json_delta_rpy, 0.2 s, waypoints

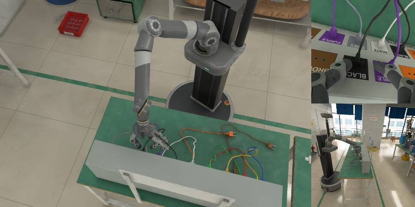R 743 98 1010, 29 23 -93, -59 80 1, 46, tips 0 -36 176, 30 119 162, 0 33 178, -30 125 157. Base. Camera 1091 554 2471, -35 -35 -87, -64 77 -5

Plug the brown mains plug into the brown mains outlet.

{"arm": {"position": {"x": -38.6, "y": 23.9, "z": 14.9}, "rotation": {"roll": 0.0, "pitch": 0.0, "yaw": 4.1}, "grip": 0.31, "thumb": {"thumb_x": 0.0, "thumb_y": -1.0, "thumb_z": 0.0}, "index": {"index_x": 0.0, "index_y": 3.0, "index_z": -3.0}, "middle": {"middle_x": 0.0, "middle_y": 0.6, "middle_z": -0.1}, "ring": {"ring_x": 0.0, "ring_y": 0.0, "ring_z": 0.1}}, "base": {"forward": 0.1, "left": 0.0, "turn_left": 0.0}}
